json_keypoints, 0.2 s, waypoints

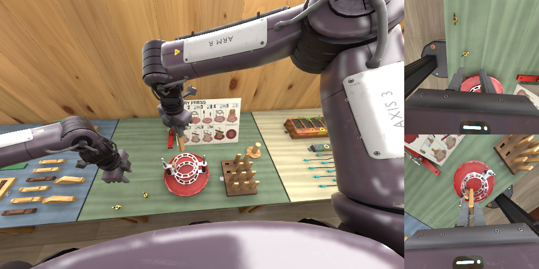R 465 49 370, -1 0 -100, -66 -75 1, 9. L 377 285 220, 1 0 -100, 100 -3 1, 34. Base. Camera 131 -5 777, 61 -7 -79, -10 -99 0
{"right": {"points": [465.9, 49.5, 489.8, 474.5, 60.1, 369.7, 455.5, 38.6, 369.9]}, "left": {"points": [376.7, 285.9, 340.3, 404.6, 284.7, 220.5, 350.2, 286.3, 220.2]}, "base": [0.0, 0.0, 0.000]}

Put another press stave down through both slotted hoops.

{"right": {"points": [472.0, 86.3, 462.1, 477.2, 94.6, 342.0, 465.9, 78.0, 342.1]}, "left": {"points": [376.7, 286.2, 340.3, 404.6, 284.8, 220.5, 350.1, 286.4, 220.2]}, "base": [-0.1, 0.0, 0.000]}
